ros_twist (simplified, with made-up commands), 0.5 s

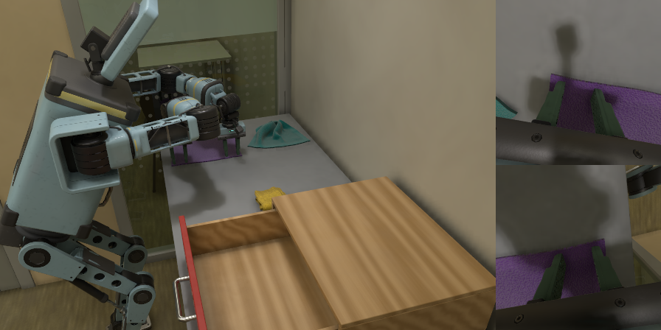R 350 139 15, 0 0 -100, -99 14 0, 36. L 557 110 16, 0 0 -100, -99 12 0, 36. Base. Camera 141 -1302 793, 28 82 -50, 94 -35 -5

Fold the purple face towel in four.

right_twist: {linear: {x: 0.017, y: -0.002, z: 0.000}, angular: {x: 0.00, y: 0.00, z: 0.01}}
right_gripper: {position: 0.017}
left_twist: {linear: {x: -0.018, y: 0.003, z: 0.001}, angular: {x: 0.00, y: -0.01, z: 0.02}}
left_gripper: {position: 0.016}
cmd_vel: {linear: {x: 0.000, y: 0.000}, angular: {z: 0.000}}
